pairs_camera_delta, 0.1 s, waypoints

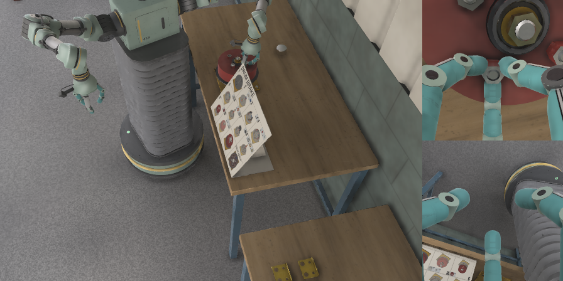R -468 -142 1611, 1 61 79, -16 -78 60, 50, tips 0 -33 147, 28 16 147, -28 17 146. L 175 -383 2020, -12 54 83, -47 -77 43, 13, tips 0 15 147, 13 -6 146, -12 -7 145. Base. Camera 1518, 0 -61 -80

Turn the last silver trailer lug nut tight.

R: position x=+0 y=+0 z=+0 rotation rx=+0.0 ry=-0.2 rz=-0.1 grip=+1 thumb thumb_x=+0 thumb_y=+0 thumb_z=+0 index index_x=+0 index_y=+0 index_z=+0 middle middle_x=+0 middle_y=+0 middle_z=+0 | L: position x=+0 y=-1 z=-2 rotation rx=+0.2 ry=-0.4 rz=-0.4 grip=-13 thumb thumb_x=+0 thumb_y=-5 thumb_z=-2 index index_x=-6 index_y=+3 index_z=-3 middle middle_x=+6 middle_y=+3 middle_z=-3 | base forward=+0 left=+0 turn_left=+0.0
